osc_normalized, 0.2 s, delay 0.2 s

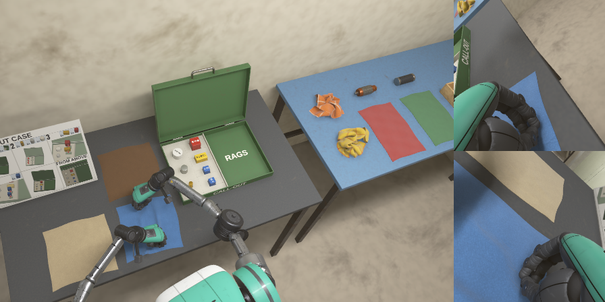R 638 -71 13, 0 1 -100, 19 98 1, 0, tips 17 50 119, 23 60 124, 6 54 123, -10 40 61, -21 39 55. L 451 -40 14, 0 -1 -100, 18 98 -1, 0, tips 17 -49 120, 23 -59 124, 6 -55 122, -10 -40 63, -21 -39 57. Base. Camera -84 180 1637, 40 -37 -83, -53 -84 12

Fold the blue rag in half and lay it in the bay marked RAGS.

[0.000, 0.000, 0.000, 0.000, 0.000, 0.000, 1.00, 0.011, 0.097, -0.037, -0.005, -0.046, -0.017, -0.005, -0.047, -0.020, -0.003, 0.002, -0.022, 0.000, 0.000, -0.021, -0.001, -0.002, 0.000, 0.000, 0.000, 0.000, 1.00, 0.000, 0.000, 0.000, 0.000, 0.007, -0.002, 0.000, 0.000, 0.000, 0.000, 0.001, -0.011, -0.003, 0.002, -0.007, 0.000, 0.000, 0.000]
